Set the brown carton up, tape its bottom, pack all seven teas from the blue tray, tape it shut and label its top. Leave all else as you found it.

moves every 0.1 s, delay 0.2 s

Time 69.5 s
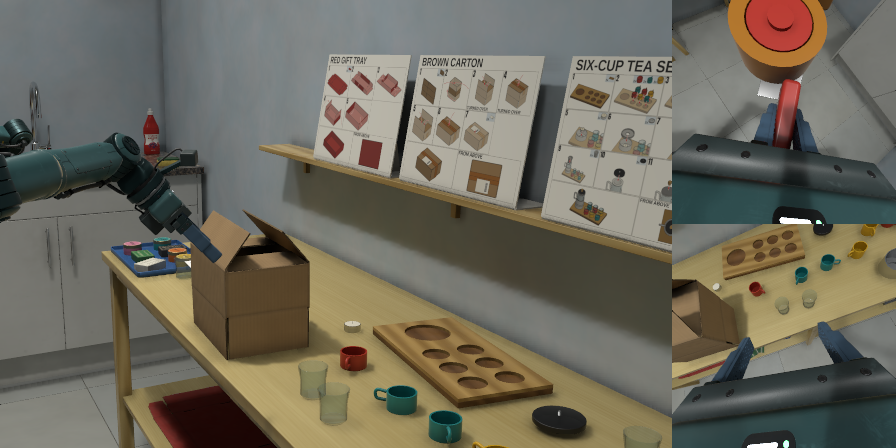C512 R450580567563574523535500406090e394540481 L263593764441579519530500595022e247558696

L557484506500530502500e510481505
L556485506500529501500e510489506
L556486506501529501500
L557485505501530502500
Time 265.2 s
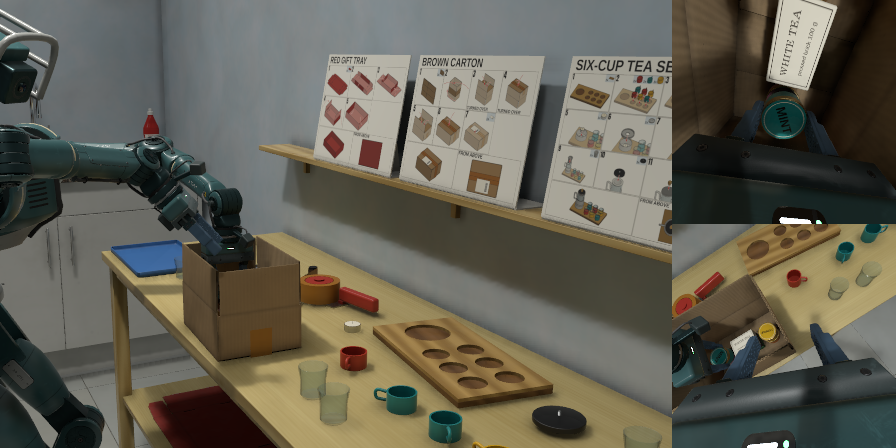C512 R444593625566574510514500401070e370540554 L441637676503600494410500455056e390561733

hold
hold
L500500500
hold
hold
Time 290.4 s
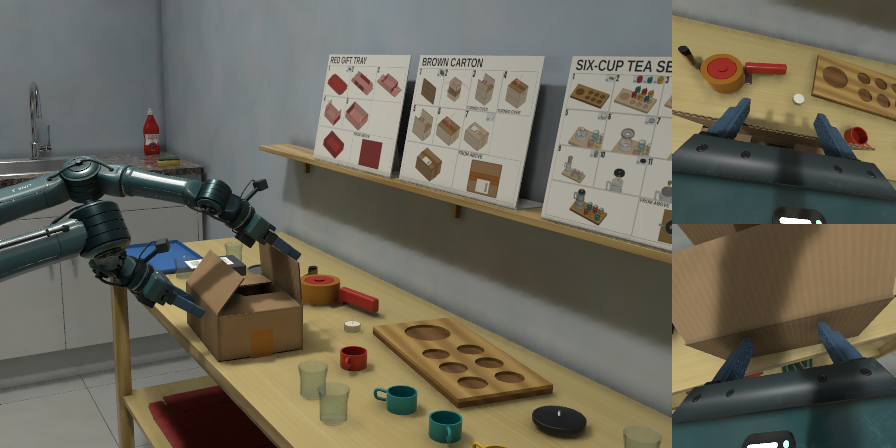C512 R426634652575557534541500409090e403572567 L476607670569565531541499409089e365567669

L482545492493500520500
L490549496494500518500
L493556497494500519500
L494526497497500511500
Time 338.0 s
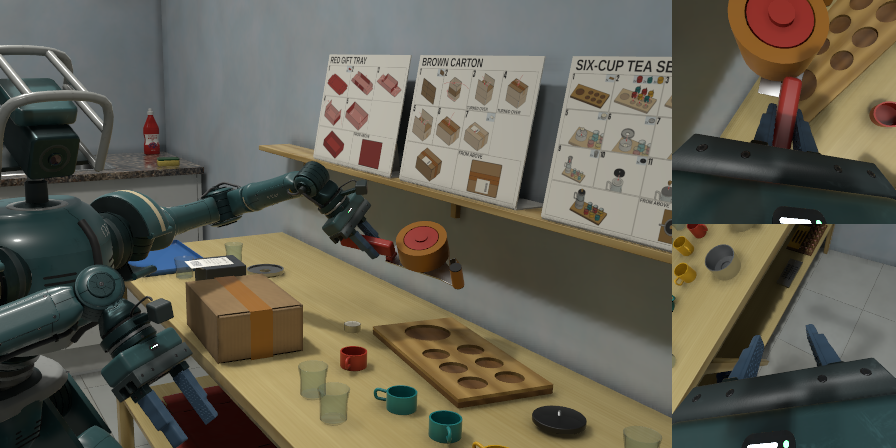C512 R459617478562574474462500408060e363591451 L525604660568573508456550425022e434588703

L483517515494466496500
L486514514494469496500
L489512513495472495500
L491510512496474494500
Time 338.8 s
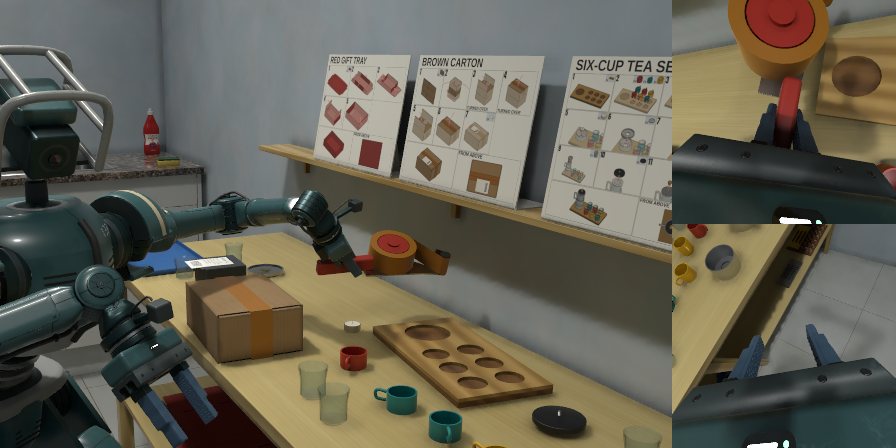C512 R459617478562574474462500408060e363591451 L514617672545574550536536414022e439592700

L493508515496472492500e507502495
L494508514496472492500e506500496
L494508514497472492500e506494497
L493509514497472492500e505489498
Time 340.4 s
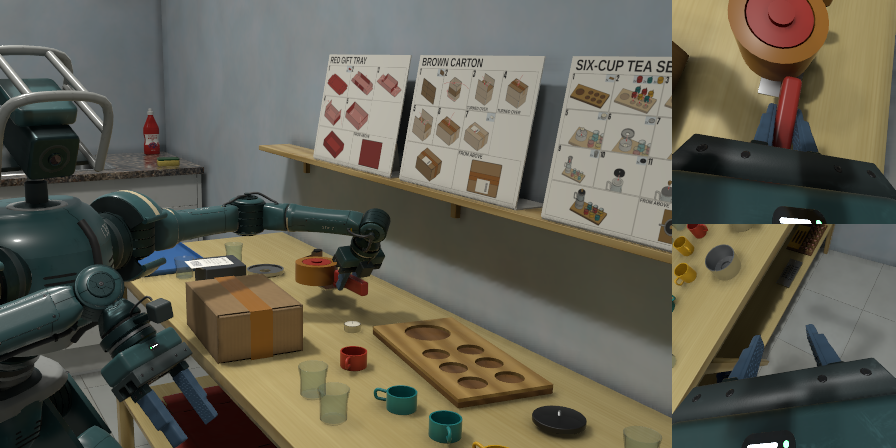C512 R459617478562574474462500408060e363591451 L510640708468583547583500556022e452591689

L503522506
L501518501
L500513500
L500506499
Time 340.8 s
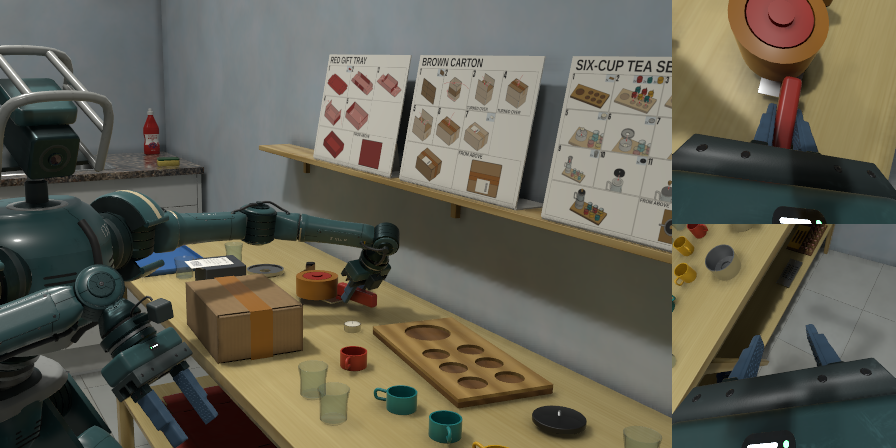C512 R459617478562574474462500408060e363591451 L512649713464582544578500563022e457594685

L499502499
hold
hold
L500499500501501500500
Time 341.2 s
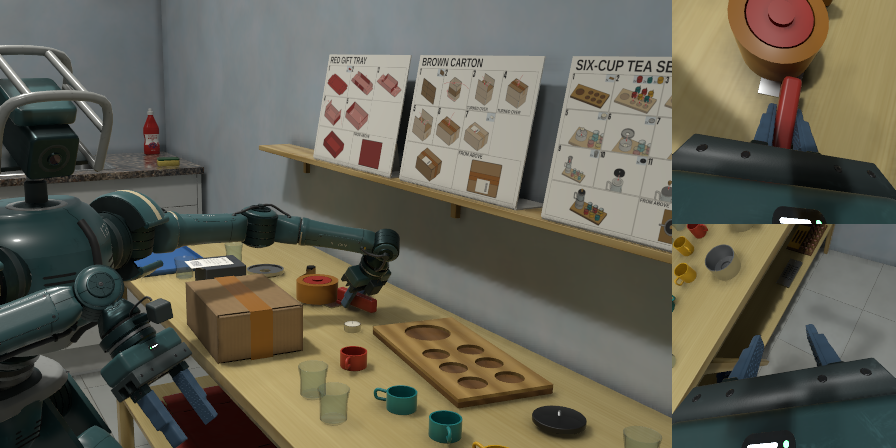C512 R459617478562574474462500408060e363591451 L512651713464582545578499563022e457595684

hold
hold
hold
L500499500
hold
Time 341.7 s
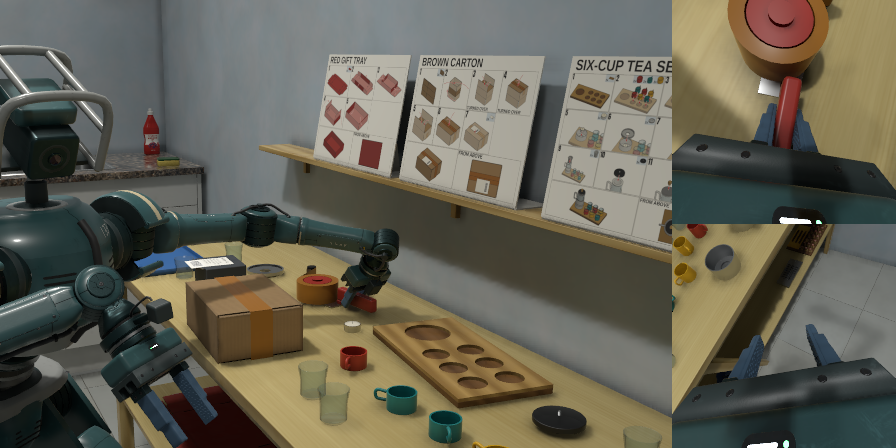C512 R459617478562574474462500408060e363591451 L512651713465582545578499562022e457595684

hold
hold
L500499500501500500533
L500500500500500500500
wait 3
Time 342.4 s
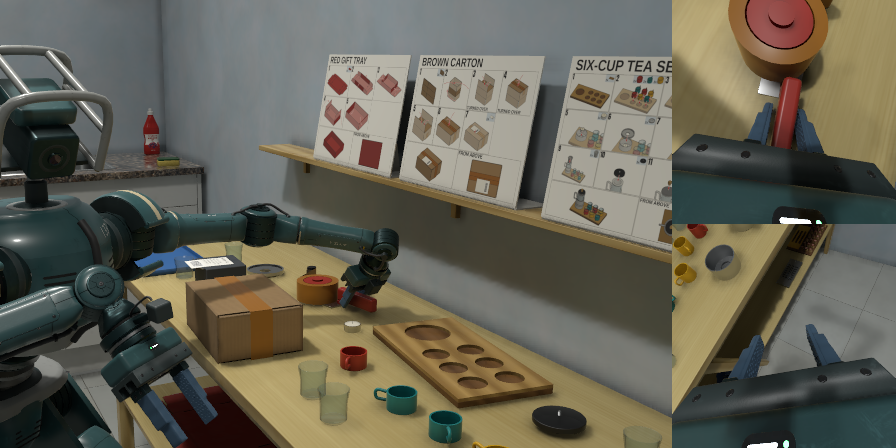C512 R459617478562574474462500408060e363591451 L512651713465582546578499562036e457595685

hold
hold
hold
L508479488499500500500
R501500502500499500497 L515460478498501499497
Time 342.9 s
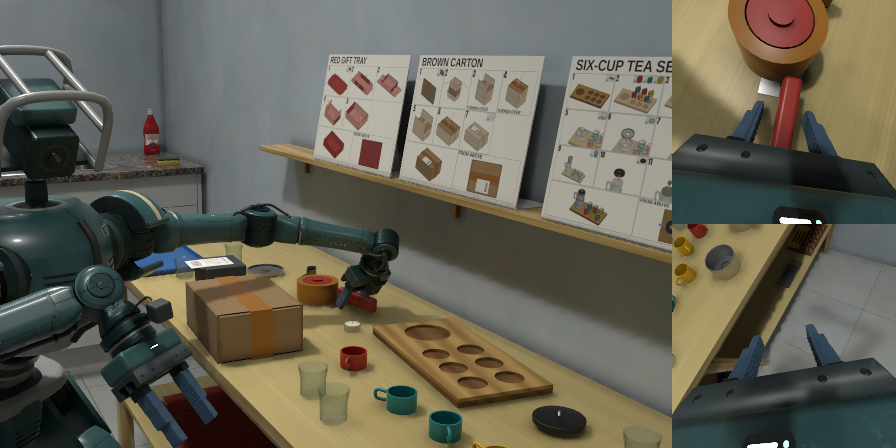C512 R459617478562574474462500408060e363591451 L512651713465582546578499562055e457595684

R507498513500496499500 L515460476497508494500
R513495527500493498496 L509473480496515489500
R518492536500491497500 L505481483496519486500
R520492539500490497497 L504484483495521484500
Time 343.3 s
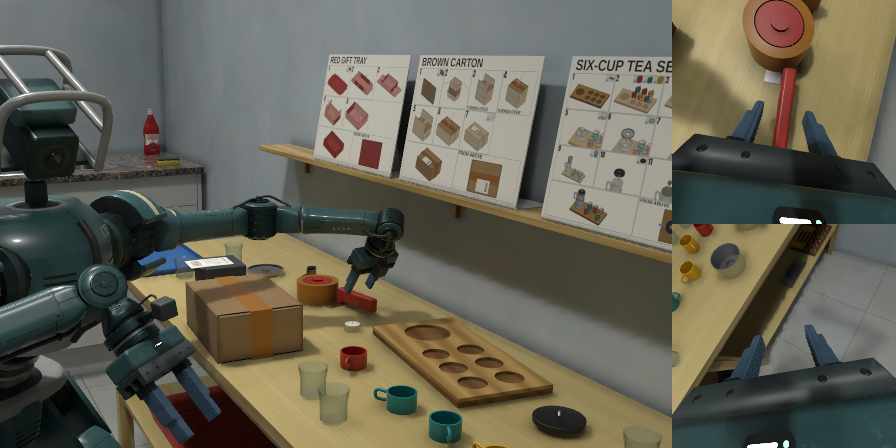C512 R461616481563574477465501406055e365591451 L517637704474585546583496555055e458591683

R521493541499489497500 L504485482495523483494
R521493542499489497497e532497510 L504486481495524483491
R521492541500489497500 L504485480495524483500
R520492541500489497497 L504484479494524483497
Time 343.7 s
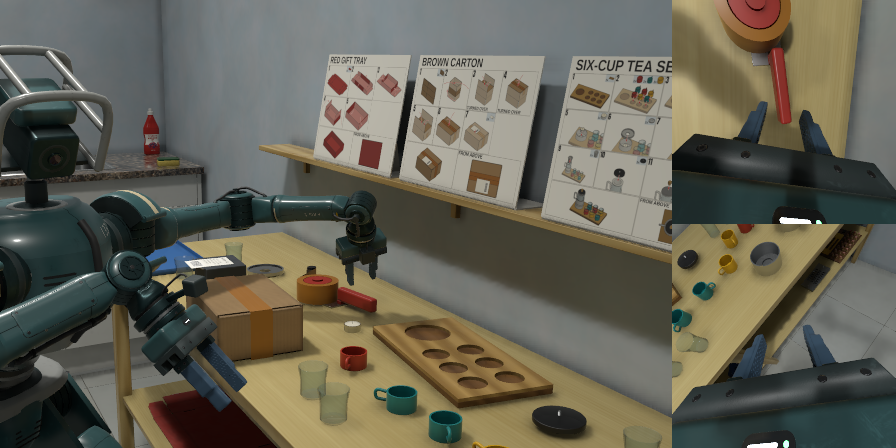C512 R470613499569571487480501402049e377592454 L519629697510590543593476527043e444589696

R520492541500489497500 L504484479494524483500
R520492542500489496497 L504484478495524482497
R520492541500489496500 L503484478495524482500
R520493541500489497497e526497517 L502483477495525483496
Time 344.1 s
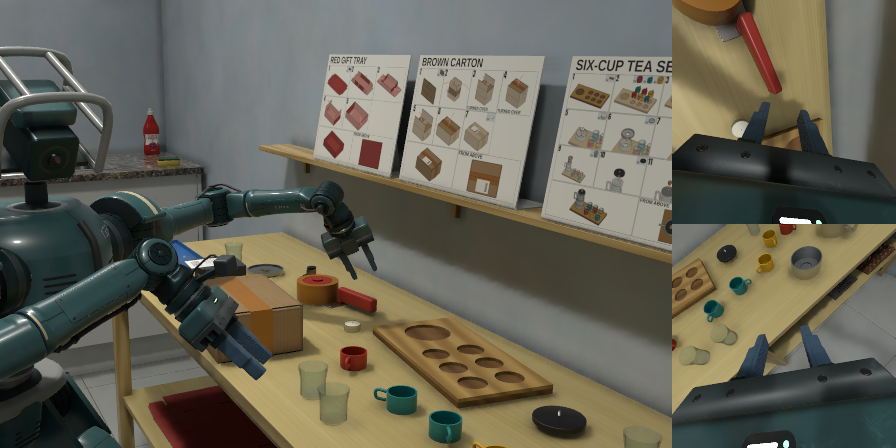C512 R478609517574568498496501400043e391591459 L521622688546585526588453496037e430588705

R520492541500489497500e526494518 L501482477494525483500
R520492541500489497497 L501482477494524482497
R520493541499489497500 L501481477495524482500
R518493538500490497497 L500482477495523484500
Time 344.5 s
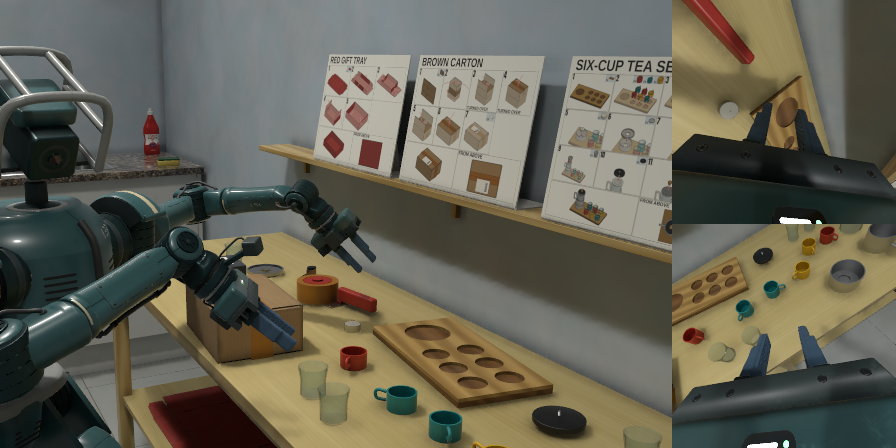C512 R487606535576564510513501401037e402589467 L521614678572569499566431472030e416588709

R511496524500493498500 L500489486497515490500
R504498508500497499497 L500495495
L500499499499501499500
hold
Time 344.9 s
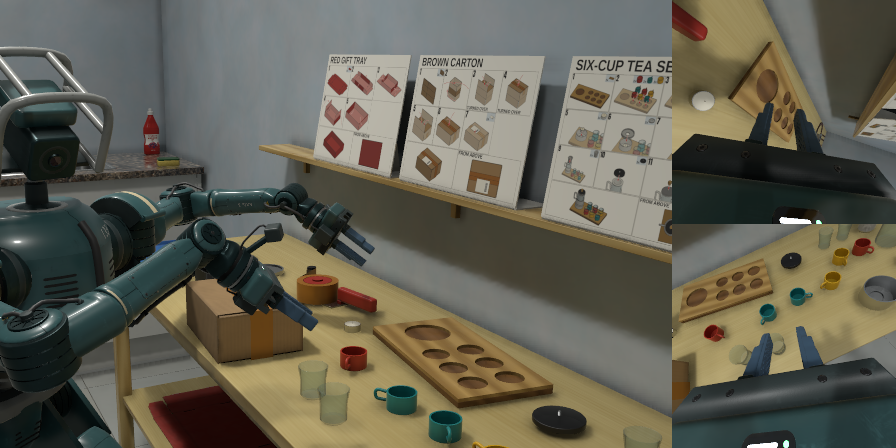C512 R493604548576562519525500403031e411589475 L521608671581554476542418461030e407589711

hold
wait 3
R500501500
hold
hold
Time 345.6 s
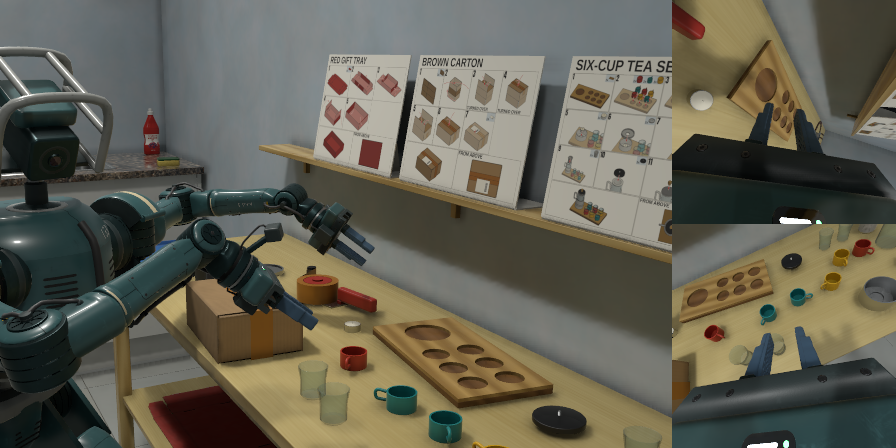C512 R493604548576562520525500403031e411589475 L521608671581553475542418461030e407589711

hold
B499500503
B496498511
B493496523
B489494535
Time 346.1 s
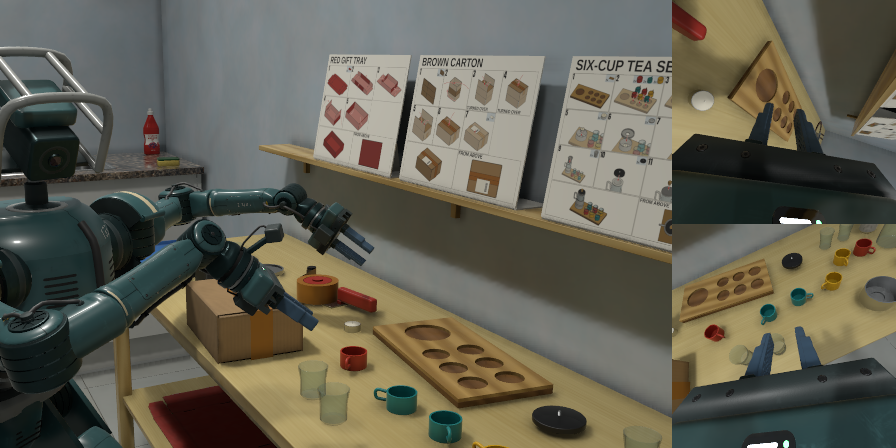C512 R493604548576562520525500403031e411589475 L520608672581553476542418462030e406589711

B485492545
B482491555
B480489564
B478488571
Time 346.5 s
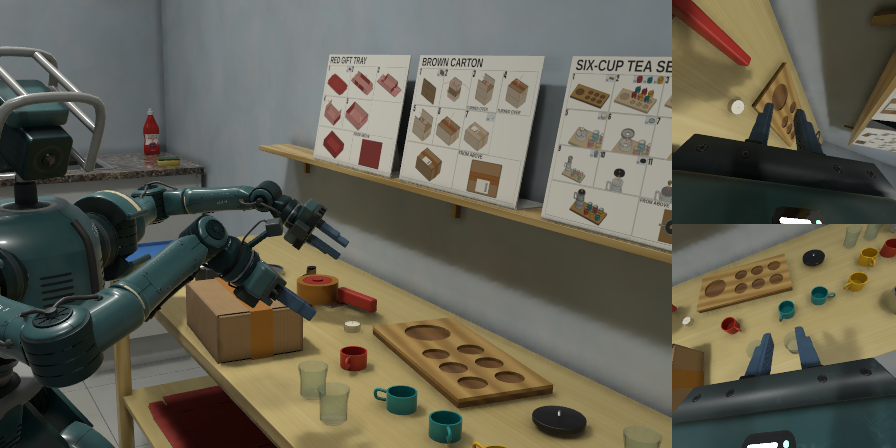C512 R490604562573562528536500407031e417589480 L504608688583553485546418467030e389589714

B476487574
B475486577
B475486578
B476486576
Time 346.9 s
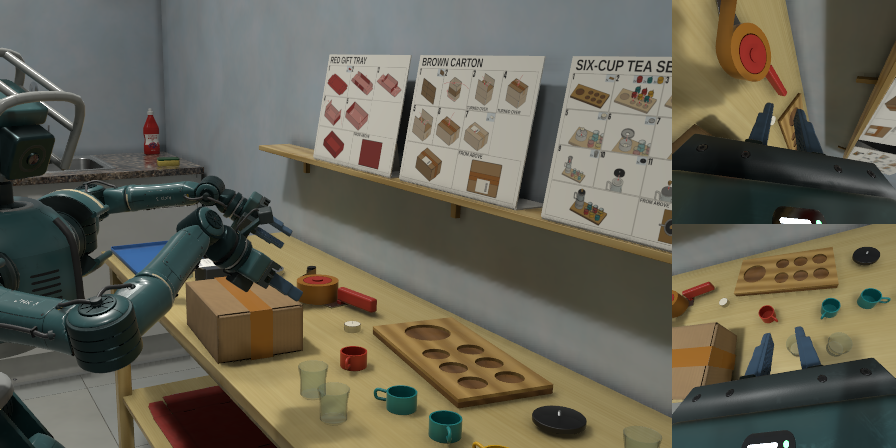C512 R481604588566562543555500417031e427589491 L467608714585553503552418477030e352589715

B477487573
B479488568
B481489561
B483491553
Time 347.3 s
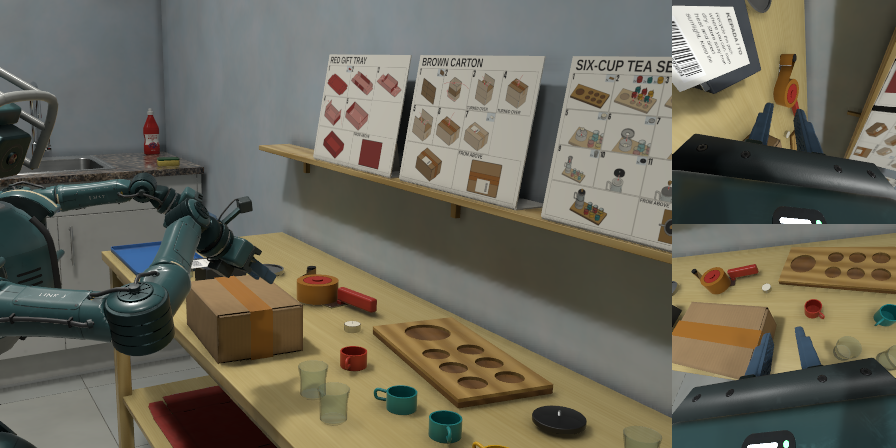C512 R466604612554562557573500431031e435589506 L424608732582553522556418490030e310589706

B486493542
B490495532
B494497520
hold
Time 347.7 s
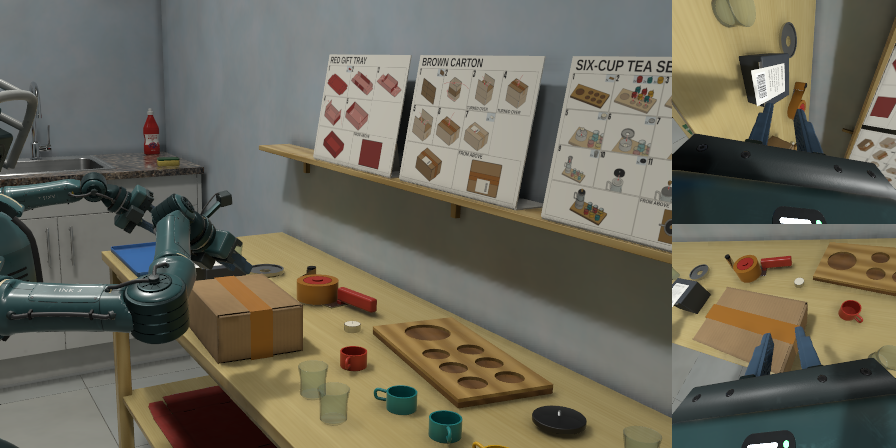C512 R453604626545562564582500443031e438589517 L394608738578553534557418498030e283589695

hold
hold
hold
hold
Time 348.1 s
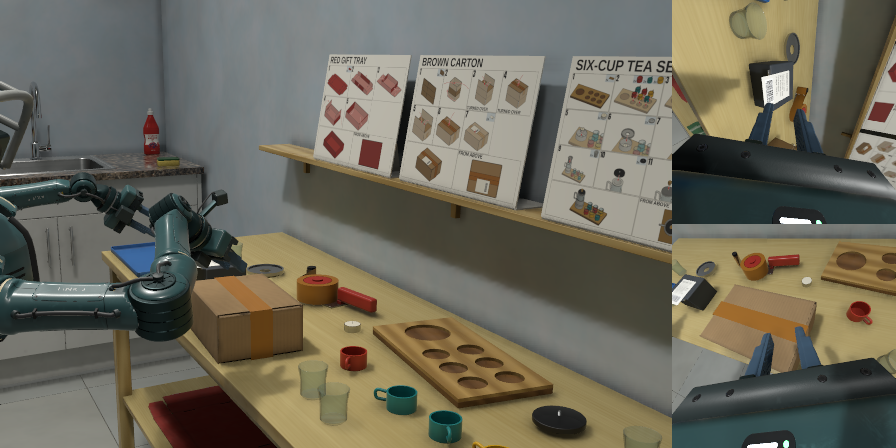C512 R451604628544562566583500445031e439589520 L390608738577553536557418500030e278589692

L506514500498498496503
L512528501496497493506
L514535502495496491500
L513534503495495491503
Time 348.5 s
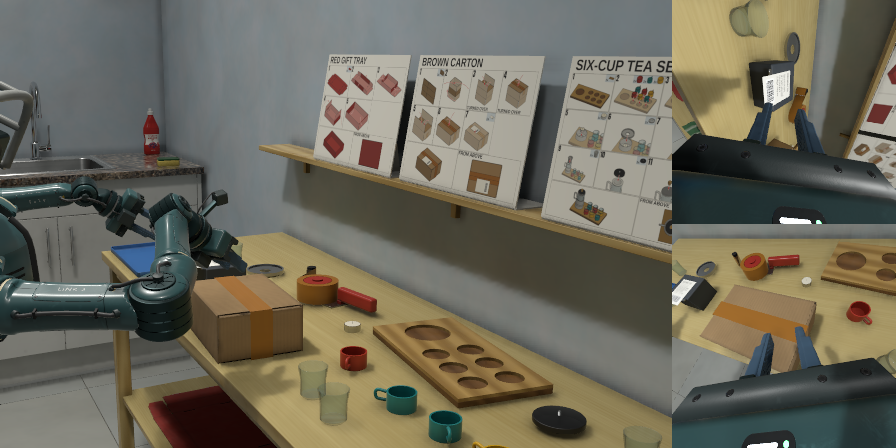C512 R451604628544562566583500445031e439589520 L391612739578551536554416502036e278589692

L513534502495496491500
L513532502496496491500
L514526502496497493500
L516518504497498495500
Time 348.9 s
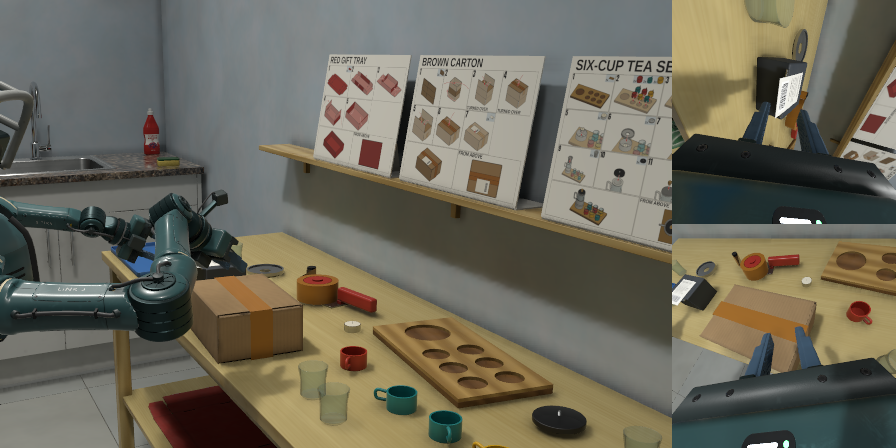C512 R451604628544562566583500445031e439589520 L398628740583542538540409513039e283591695

L518509507
L518503509500499499500
L518501508
L517499508500499500486
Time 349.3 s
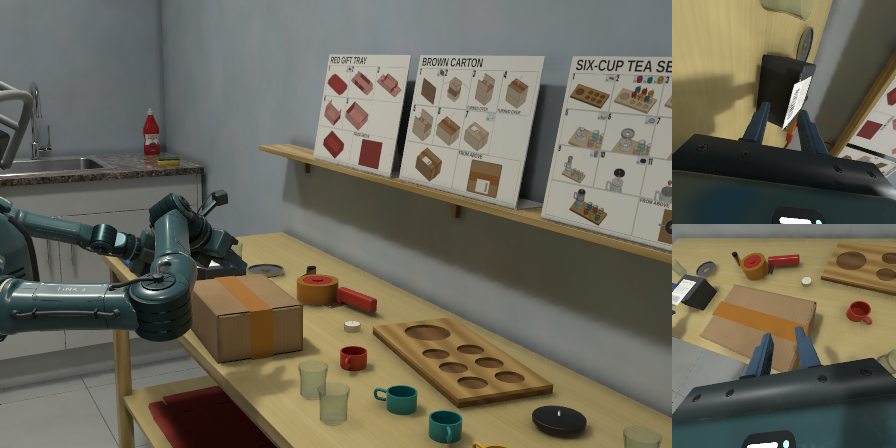C512 R451604628544562566583500445031e439589520 L405633742584539538536408516039e288593698

L511498505
L505495502500500500473
L501494501
L501495501
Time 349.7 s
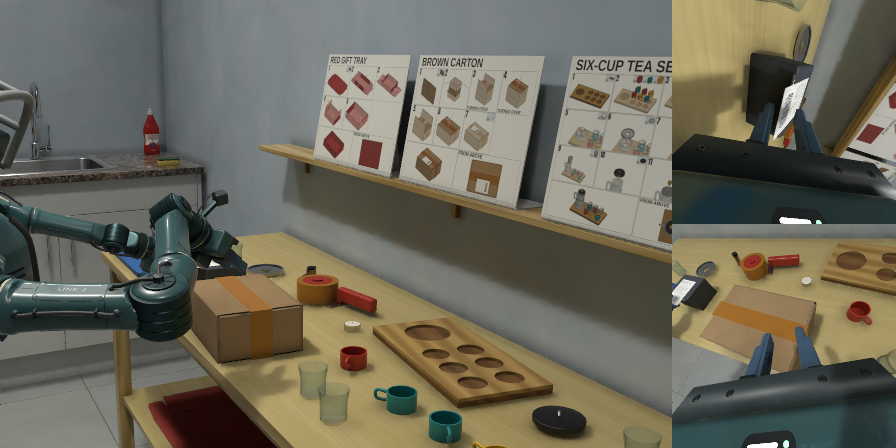C512 R451604628544562566583500445031e439589520 L411633744584539538536408516024e295592701

hold
L500499500
hold
L500500500500500500489
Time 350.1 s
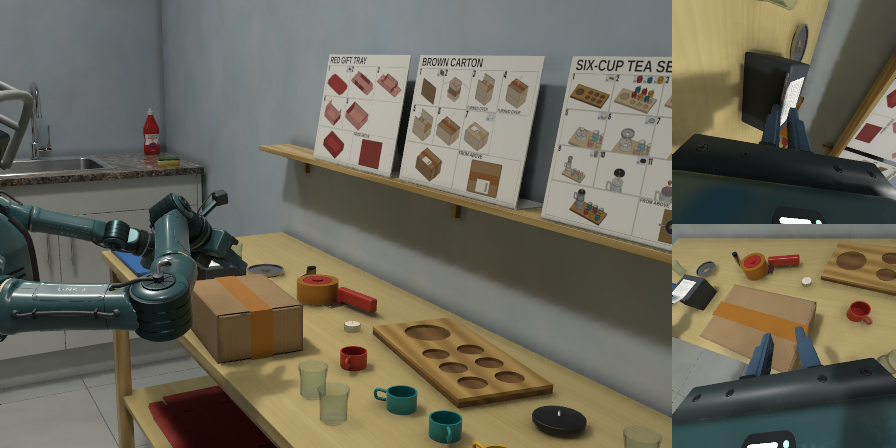C512 R451604628544562566583500445031e439589520 L411631745584539538536408516010e295592701

hold
hold
hold
hold
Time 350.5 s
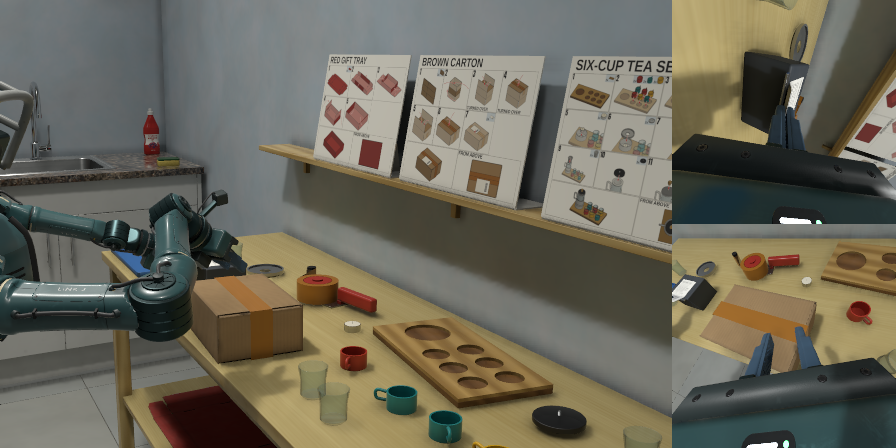C512 R451604628544562566583500445031e439589520 L411631745584539538535408516000e295592701

hold
L495493498
L491485496
L489478494
L490473495
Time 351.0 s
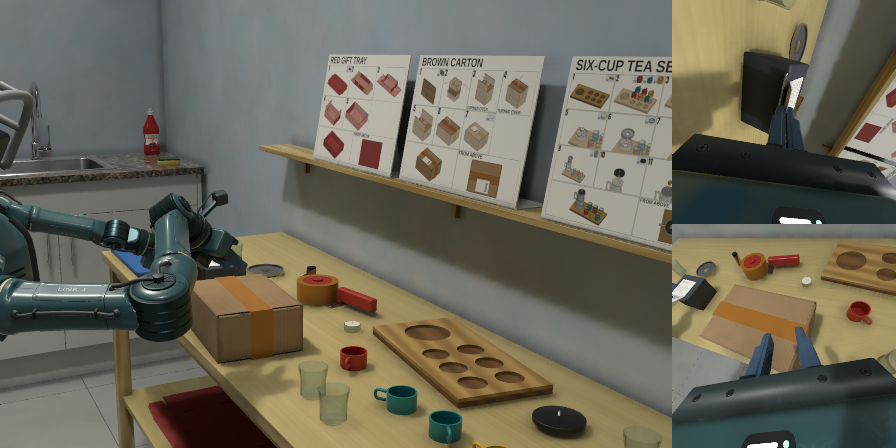C512 R451604628544562566583500445031e439589520 L411630744584539538536408516000e294592701

L491468495
L491462495499501500500
L495456495e495502497
L500454492500503500500e500503500
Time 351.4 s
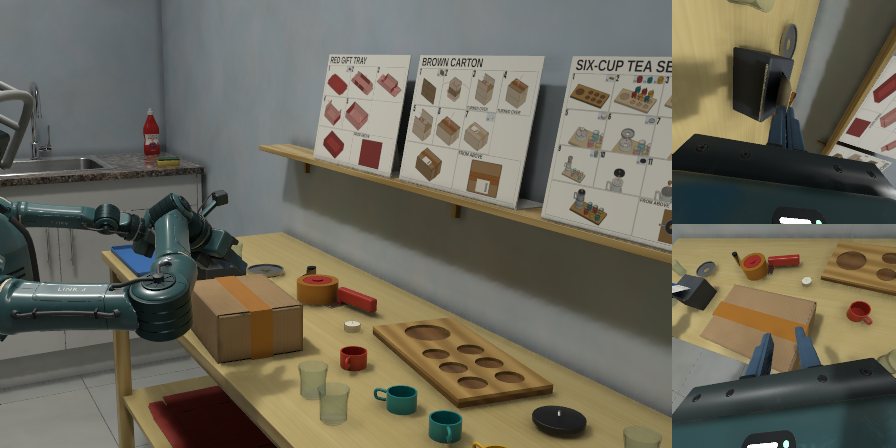C512 R451604628544562566583500445031e439589520 L406619742584539538536408516000e288592698

L508466482500510499500
R500500501 L515482470499517498500
R501500501 L519494463498521497500
R501500501 L520499459498524496500
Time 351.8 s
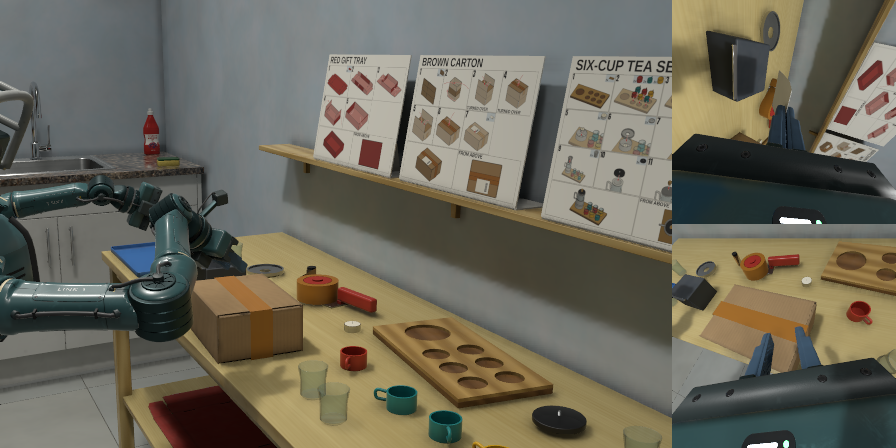C512 R451604628544562566583500445031e439589520 L405601738586539532536408514000e287593698

R501500501 L521501455498526496500
L522502452499527496500
R501501501 L521503452499527496500
L519503452498527496500
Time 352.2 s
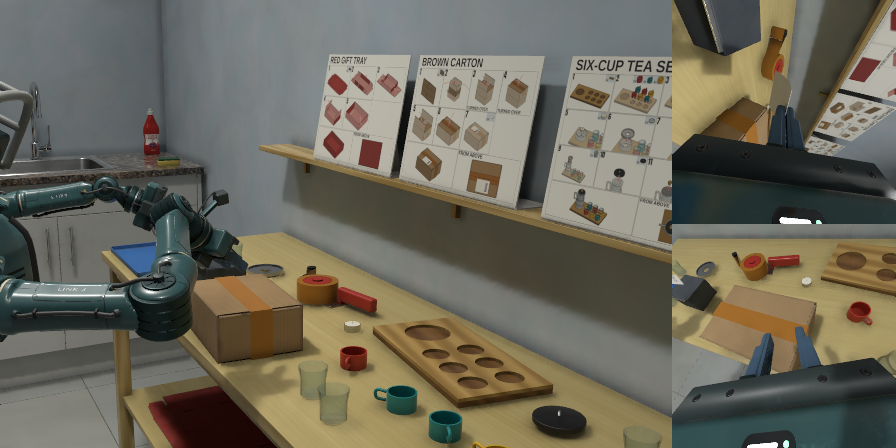C512 R451604629544562566583500445031e439589520 L414600721594535501535406504000e291592699

R500501502 L519502453498526496500
R501500502 L518502453498526496500
L518502453498527496500
R501500501 L517503454499527496500e542489506
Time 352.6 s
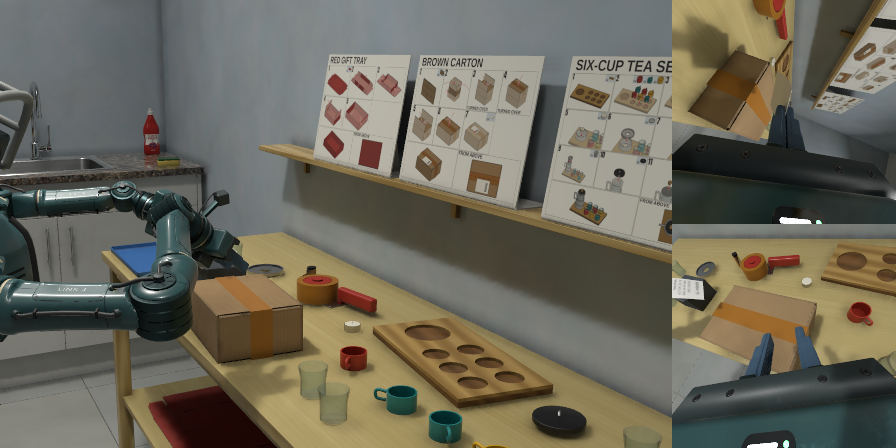C512 R452604629544562566583500445031e439589521 L423601700588530464529405493000e301590703

L516502455499526496500e546490505
R501501501 L516502455499526496500e548493502
L516504456498526497500e551496498
R501500501 L514503459498525497500
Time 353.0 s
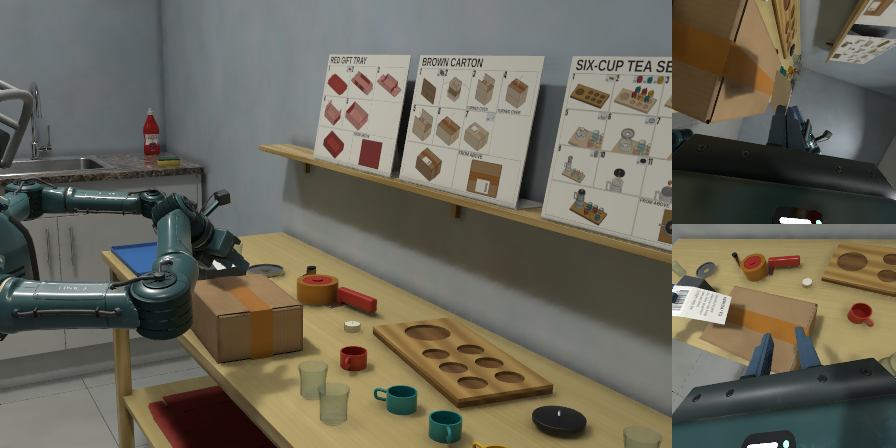C512 R452604630544562566583500445031e439589521 L430602680569525432519403484000e318585706

L508500475499515498500
hold
R499500500 L500500500
hold
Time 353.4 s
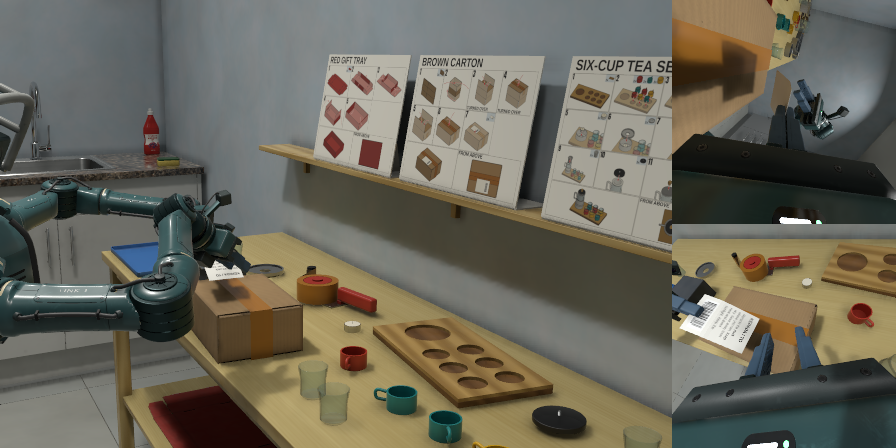C512 R453604630544562566583500445031e439590521 L436604664544521412510402482000e337585705

R499501502500500500497 L501502500
R494504515500501500500 L503512498500501500500
R489507528500501500496 L505522497500502500500
R488510531500501500500 L505524498
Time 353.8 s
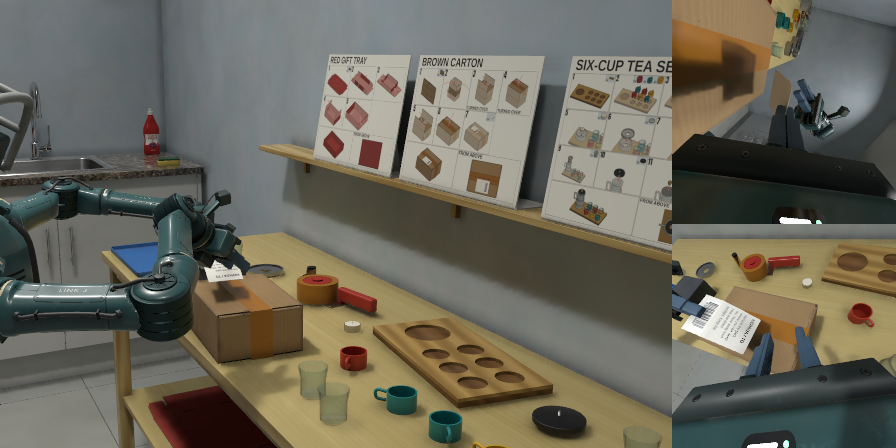C512 R452604630544562566583500445031e439590522 L436604664544521413509402482000e338585705

R489510525500501500497 L502519501
R491512520 L500515501
R492515517500500500497 L499513502
R493518514 L499511502
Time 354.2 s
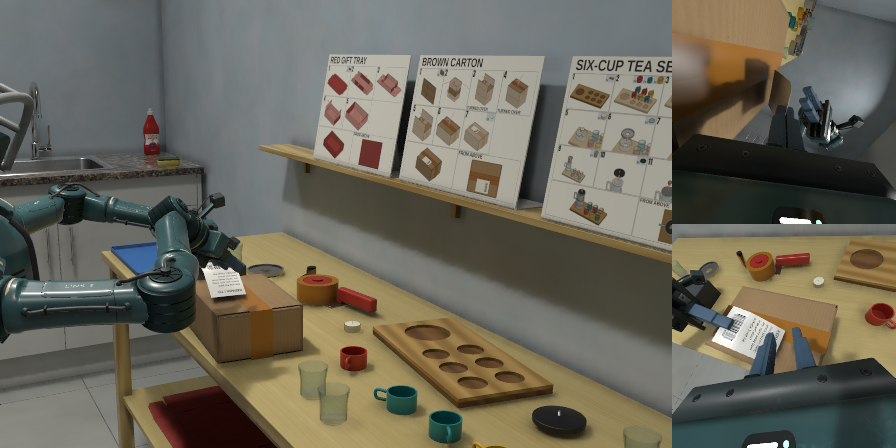C512 R447608642544562565582500443024e438591534 L438613663542521412509402481000e341588704

R494519512500500500497 L499510502
R496520510e498506506 L500508501
R497521508500500500497e498509504 L500506500
R498519505e498510504
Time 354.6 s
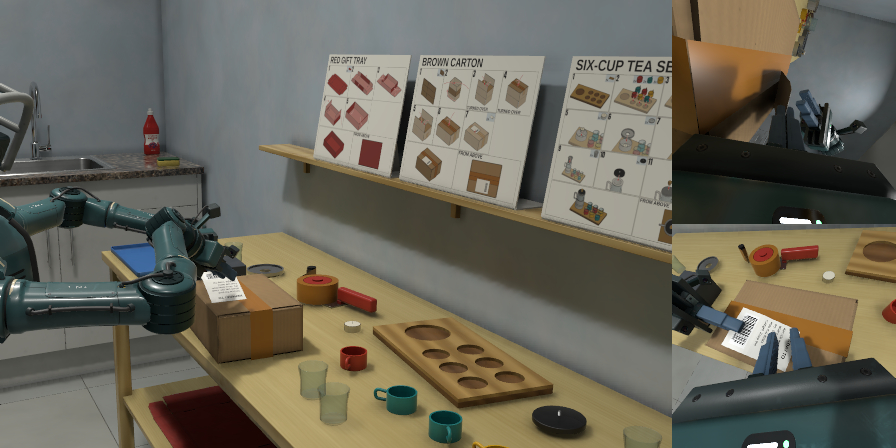C512 R444615648544562565582500443018e437594540 L438618664542521412509402481000e341590704

R498519503
R499517503
R499517503
R499512501500500500500
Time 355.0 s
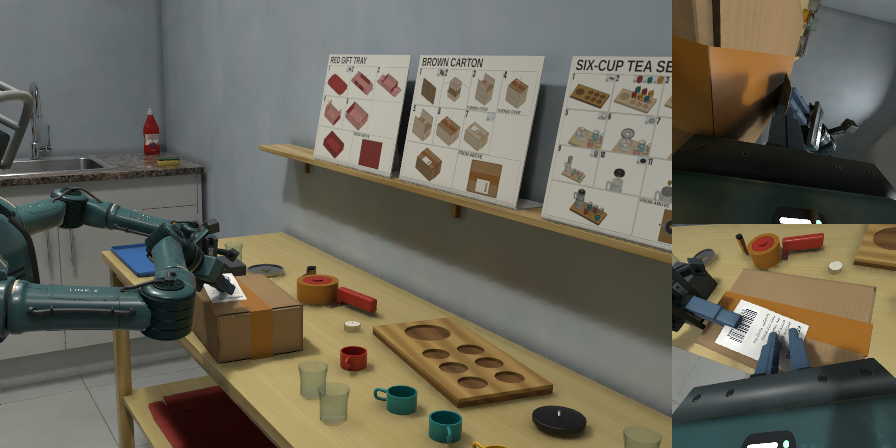C512 R443624651545562565582500443015e436598542 L438619664542521412509402481000e342590704

hold
hold
hold
R500509499
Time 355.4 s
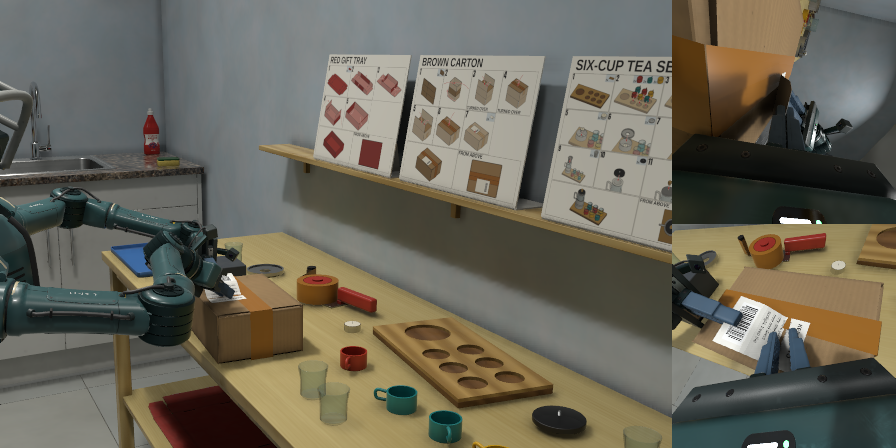C512 R443625652545559566582500443015e435600542 L438619664542521412509402481000e342590704

R500506499 L500500501499500500516
R501505499
hold
hold
L500500501
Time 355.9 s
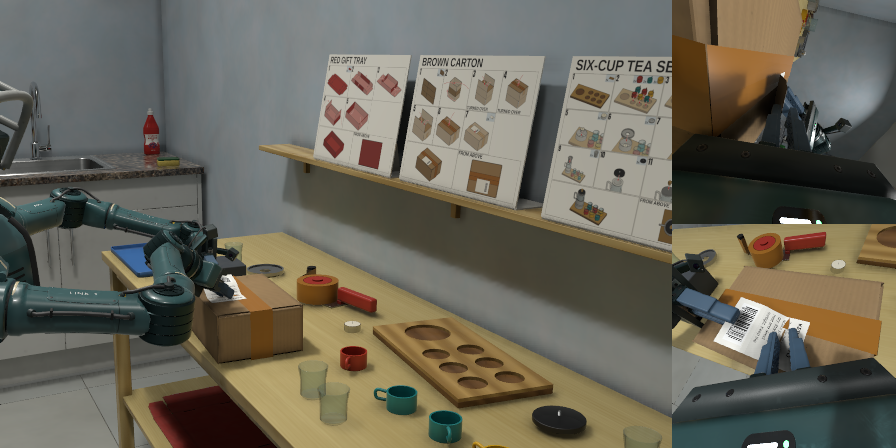C512 R443625651545560566582500443015e435600542 L437619664543520412508402481015e341590704

R500505500 L496498509
L491495519
L488491527
L488489527500500500503
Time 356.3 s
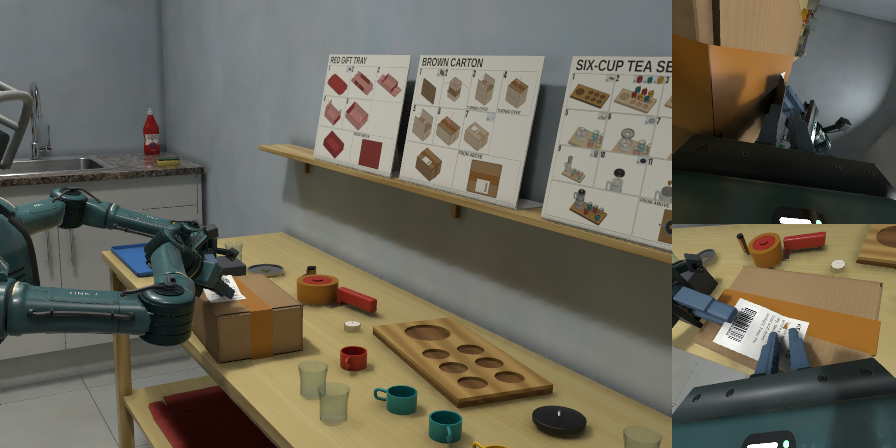C512 R443625651545560566582500443015e435600542 L437619665542520412509402481016e341590704

R500504500 L488485528501501501500
R500502501 L487481529502501501510
R498497505 L486478531504500502500
R497491508 L486477530507500504512
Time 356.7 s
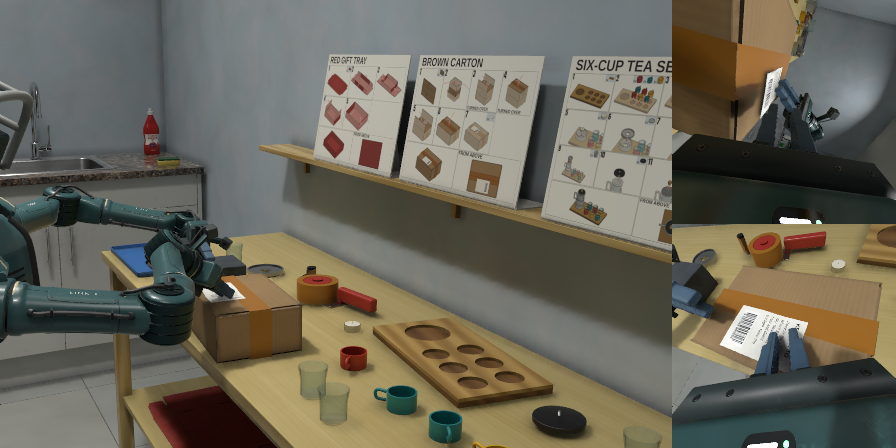C512 R442625652545561566582500443015e435600542 L431614677542521412509402481019e337589705

R496487509 L487476529508500504500
R495490509 L488478526507500503500
R495499510 L492487516504500502500
R496507510
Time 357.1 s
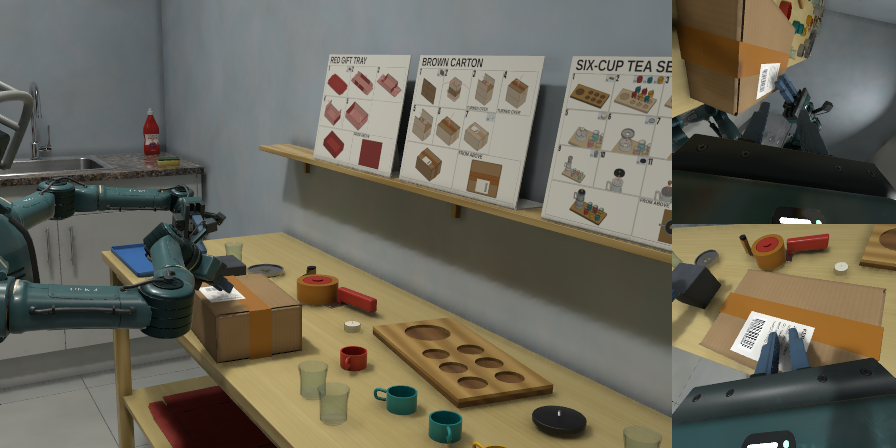C512 R441622654545561565582500443015e435598546 L425604690541531414513405472040e334584706

R496513509
R496514508
R497509506
R499504503
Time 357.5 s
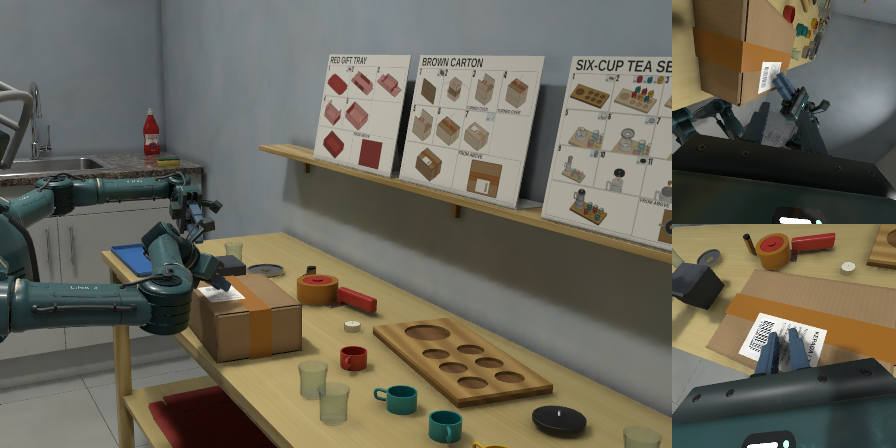C512 R439624658545562565582500443015e433598550 L423601694541534415515406469040e334583705

R499499504
R497492507
R496487510
R495489509 L500499500
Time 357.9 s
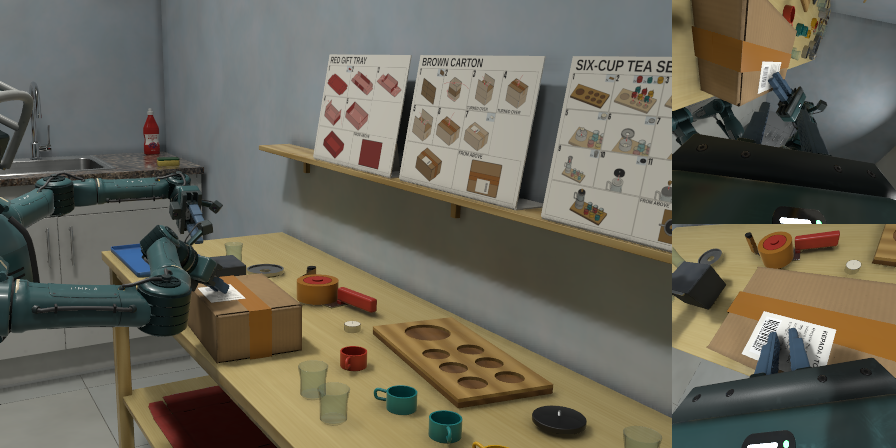C512 R438625661545561565582500443015e432599552 L423601694541534415515406469040e334583705

R495498509
R496506510
R496512510
R496514509
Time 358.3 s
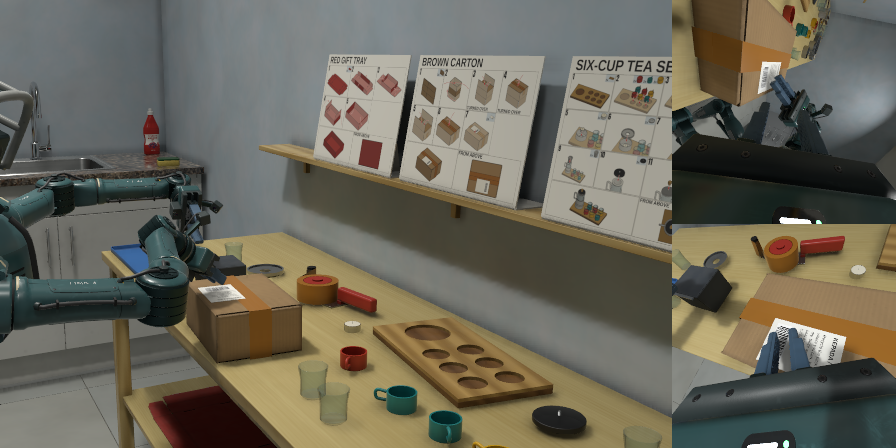C512 R436622665545562565582500443015e430597556 L423600694541534415515406469040e334583705

R497510505
hold
hold
R501505500
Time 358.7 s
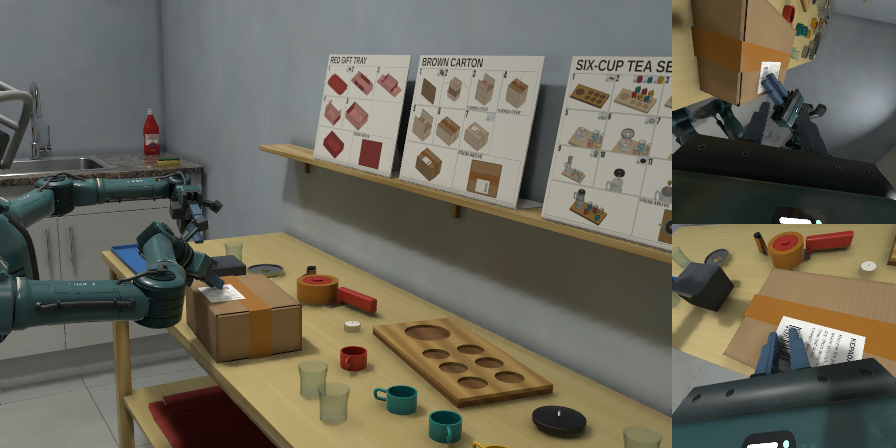C512 R434625668545561565582500443015e428599559 L423600694541534415515406469040e334583705

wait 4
L501501501
hold
hold
hold
R502486493
R503469485499500500517e508480489 L499500500500500500510
